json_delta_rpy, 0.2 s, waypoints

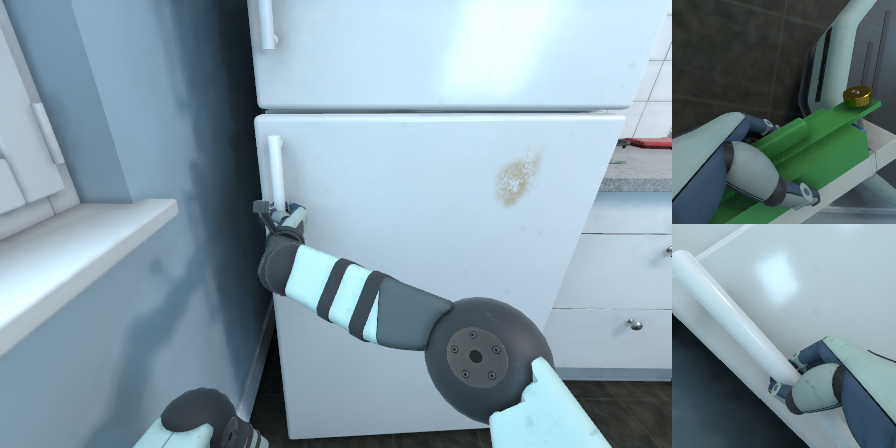R 712 128 905, 73 68 5, 68 -73 0, 0, tips 13 39 102, 16 47 104, 3 40 104, -11 44 103. L 324 143 320, -84 32 -44, -30 41 86, 62, tips 12 -4 106, 18 -82 106, 3 -77 106, -11 -76 103. Base. Head 0 25. Camera 148 1 1133, 90 0 -43, 0 -100 0

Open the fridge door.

{"right": {"position": {"x": -0.6, "y": -0.9, "z": -0.2}, "rotation": {"roll": 0.2, "pitch": 0.4, "yaw": -0.1}, "thumb": {"thumb_x": 5.1, "thumb_y": 27.8, "thumb_z": -17.5}, "index": {"index_x": 0.2, "index_y": -18.0, "index_z": -8.4}, "middle": {"middle_x": 1.6, "middle_y": -7.7, "middle_z": -3.9}, "ring": {"ring_x": 0.7, "ring_y": -7.2, "ring_z": -3.2}}, "left": {"position": {"x": 0.2, "y": -0.2, "z": 2.0}, "rotation": {"roll": 0.2, "pitch": -0.1, "yaw": 0.0}, "grip": 0.59, "thumb": {"thumb_x": 2.4, "thumb_y": -33.0, "thumb_z": -5.0}, "index": {"index_x": -0.2, "index_y": 15.3, "index_z": 2.0}, "middle": {"middle_x": 0.7, "middle_y": 16.0, "middle_z": -2.0}, "ring": {"ring_x": 0.8, "ring_y": 8.2, "ring_z": 0.1}}, "base": {"forward": -7.9, "left": -1.9, "turn_left": 0.0}}
